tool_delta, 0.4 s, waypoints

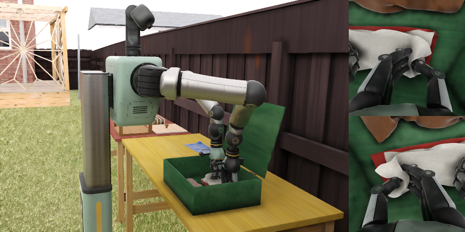R 260 581 1421, -3 99 10, -33 -10 94, 0, tips 0 -14 145, 23 -4 144, 0 3 148, -23 -4 145. L 217 581 1546, 3 99 -10, -33 10 94, 1, tips 0 17 145, 23 2 145, 0 -2 147, -23 2 146. Base. Camera 634, 0 18 98, 100 -1 0

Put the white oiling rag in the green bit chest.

R503497511500500500500t500507497i500500500m500492497r500499500 L503499510500500500499t500492497i500502499m500505498r500502499 B500500500
